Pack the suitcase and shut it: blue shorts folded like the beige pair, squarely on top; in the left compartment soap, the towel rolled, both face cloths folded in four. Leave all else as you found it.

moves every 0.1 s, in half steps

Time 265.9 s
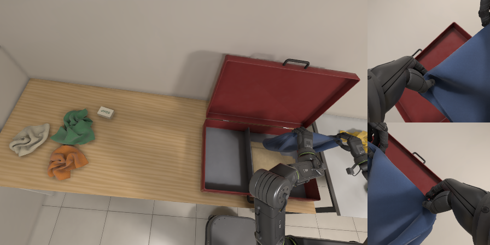C563 R705691336487574566485433573000t516537603i519549606m503548605r489543603l477543592e776702254 L658691339512574566486567427002t515464602i513448606m503451605r489455603l476455592e583646270

hold
hold
hold
hold
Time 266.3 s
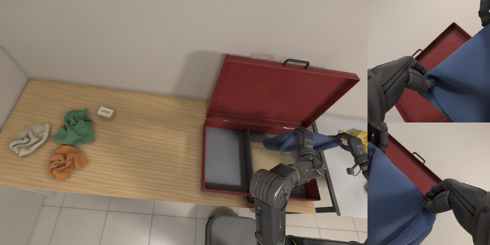C563 R705691336487574566485433573000t516537603i519549606m503548605r489543603l477543592e776702254 L658691339512574566486567427002t515464602i513448606m503451605r489455603l476455592e583645270

hold
hold
hold
hold
hold
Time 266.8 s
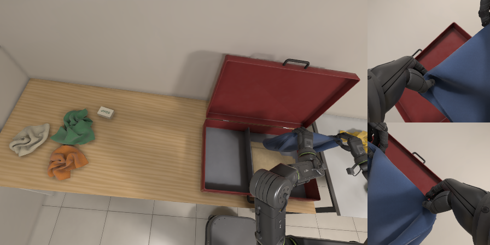C563 R705691336487574566485433573000t516537603i519549606m503548605r489543603l477543592e776702254 L658691339512574566486567427002t515464602i513448606m503451605r489455603l476455592e583645270

R499508514 L499508514500498500500
R500518533499498499500 L499518531
R500526547497496500500 L500526544497496500500
R501528554 L499528550
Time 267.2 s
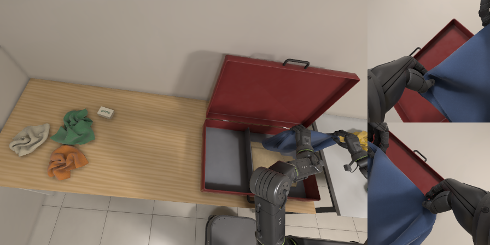C563 R705694341486575565484434573000t516537603i519549606m503548605r489542603l477543592e775703256 L659694344511575565487566426002t515464602i513448606m503451605r489455603l476455592e584647273

R501528551499496499500 L499528550497496500500e505542541
R499528550499496499500 L499528550e505544541
R501528548 L498528548499496499500e510540537
R499528550497496500500 L498530548499496499500
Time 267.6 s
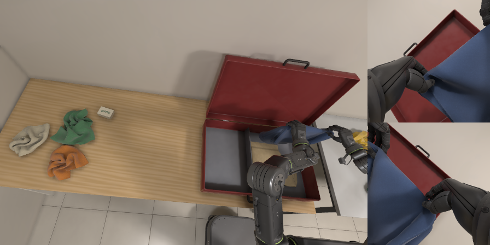C563 R706699350485576563482435574000t516537603i519549606m503548605r489542603l477543592e772705259 L659699353510576564488565425002t515464602i513448606m503451605r489455603l476455592e586653279

R501530548 L500530547
R501530545 L501530543500496500500e513538532
R500534538500498500500 L500532538e507546534
R500534533499498499500 L499534531497498500500e504544531
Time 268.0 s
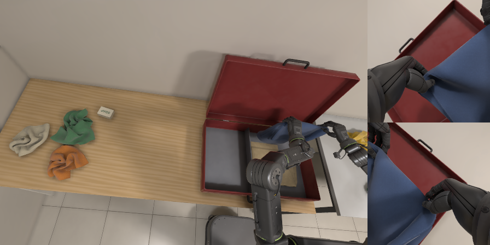C563 R706705357484577562481436574000t516537603i519549606m503548605r489542603l477543592e770707262 L659705360508576564490564424002t515464602i513448606m503451605r489455603l476455592e588659283

R499538525 L497538527e506540527
R499538523 L499538523e510534523
R501540521497500500500 L499540520e510530520
R499538520 L499540520500500500500
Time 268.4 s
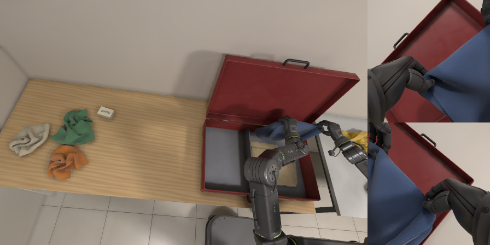C563 R706711362484578561480437575000t516537603i519549606m503548605r489542603l477543592e768710264 L659711365508577563490563423002t515464602i513448606m503451605r489455603l476455592e589664287

R501540518 L501540518497500500500
R499540517 L499540517
R499538514499500499500 L499538514
R498538510 L498536510
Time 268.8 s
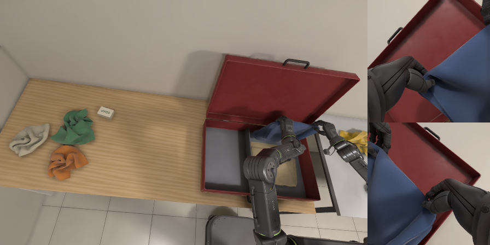C563 R707718365484578560480438576000t516537603i519549606m503548605r489542603l477543592e767713265 L660718368508578562490562422002t515464602i513448606m503451605r489455603l476455592e590669290

R498534504 L498534504
R499532499 L499532499500500500500
R499530493 L499530493
R498528489 L498528489
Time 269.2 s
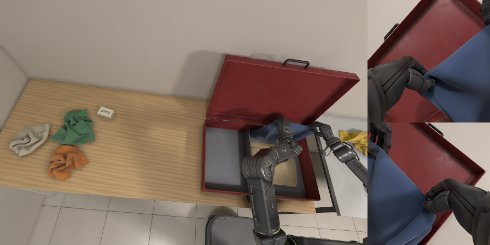C563 R707724365485579560480438576000t516537603i519549606m503548605r489542603l477543592e766716264 L660724368508578561490562422002t515464602i513448606m503451605r489455603l476455592e591673292

R499528484e505510493 L496528484e494526508
R497526481 L497526481e491530508
R498526480 L497526479
R498524477497500500500 L497526479497500500500
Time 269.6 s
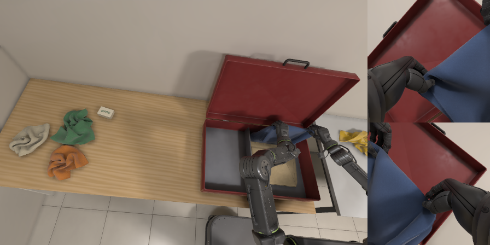C563 R706728363485579560480438576000t516537603i519549606m503548605r489542603l477543592e767718263 L659728366508578561490562422002t515465602i513448606m503451605r489455603l476455592e589677293

R498524474 L497526476
R498524474 L498524474
R497524473497500500500 L497524473
R497524473 L497524473497500500500
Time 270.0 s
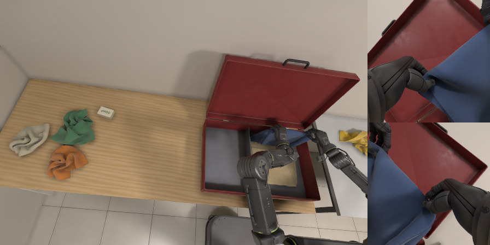C563 R706733359485579559480439577000t516537603i519549606m503548605r489542603l477543592e769720260 L659733362508579560489561421002t515465602i513448606m503451605r489455603l476455592e588679293

R496524472 L497526473r501502500
R497526473499500499500 L497526473
R497524473499500499500 L498524472
R498526472497500500500 L498524472499500501500e503508503
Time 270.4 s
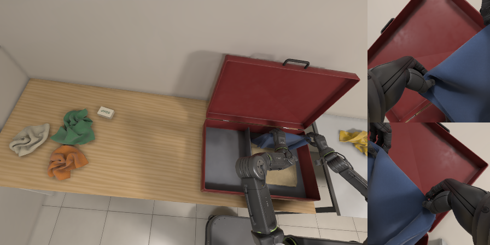C563 R706737355485580558480440577000t516537603i519549606m503548605r489542603l477543592e770722258 L659737358508580559489560421002t515465602i513448606m503451605r490455603l476455592e588681294

R497524470497500500500 L497524473e503506503
R498524472 L497524473497500500500
R498516480499500499500 L498516480
hold
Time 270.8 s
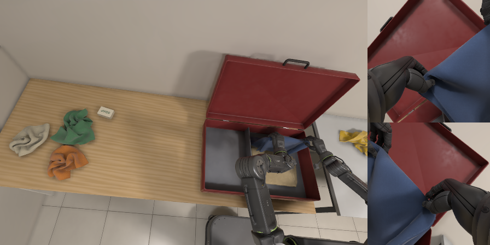C563 R706741351485581557480441578000t516537603i519549606m503548605r489542603l477543592e771724255 L659741354508581558489559420002t515465602i513448606m503451605r490455603l476455592e588682294

L497502494
hold
hold
hold
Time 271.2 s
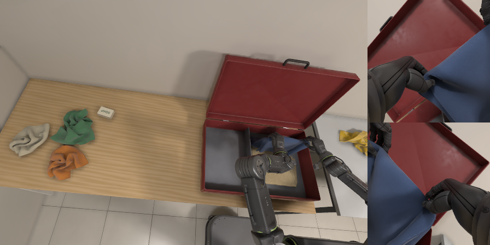C563 R706741351486581557480441578000t516537603i519549606m503548605r489542603l477543592e771724255 L659741354508581558489559420002t515465602i513448606m503451605r490455603l476455592e588682294

hold
hold
hold
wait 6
R507504493 L507504493
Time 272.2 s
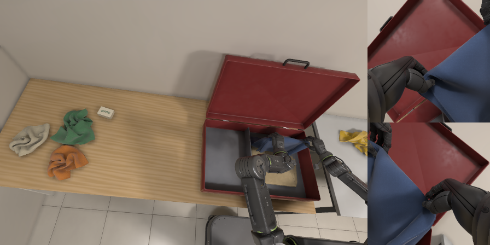C563 R706741351486581557480441578000t516537603i519549606m503548605r489542603l477543592e771724255 L659741354508581558489559420002t515465602i513448606m503451605r490455603l476455592e588682294

R516512488497500500500 L517512489497498500500
R523518484 L525518485
R526520484496500498500 L526520484496500501500
R523520484496500498500 L525522483496500501500
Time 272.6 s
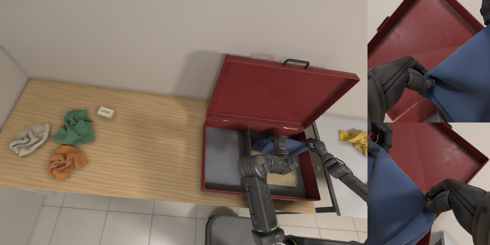C563 R709744349486582556480443579000t516537603i519549606m503547605r489542603l477543592e773724252 L663744352508582557489557419002t515465602i513448606m503451605r490455603l476455592e591684295

R519518482496500498500 L519520482
R512518481496500498500 L511518482494500500500r500501499e517504504
R505518479494500497500 L502518479
R497518479493500498500 L495516477494500500500
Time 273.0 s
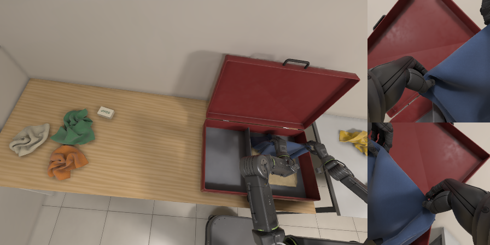C563 R712747346487584553479445581000t516537603i519549606m503547605r489542603l477543592e775724249 L664747349507583555489555417002t515465602i513448606m503451605r490455603l476455592e593685296

R490516477493500498500 L491516476494500500500
R487514477493500498500 L487516477493500501500t502475486
R487514477 L487516477493500501500
R487514477494500497500 L487516477493500501500
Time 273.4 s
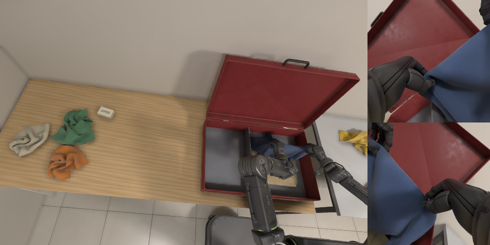C563 R710750343487585550479448583000t516537603i519549606m503547605r489542603l477543592e775724249 L663750346507585552489552415002t515465602i513448606m503451605r489455603l476455592e592686296

R485516475494500497500 L487516477493500501500
R485516475493500498500 L485514475
R484514474493500498500 L485514475493500501500
R485514475493500498500 L485514475493500501500
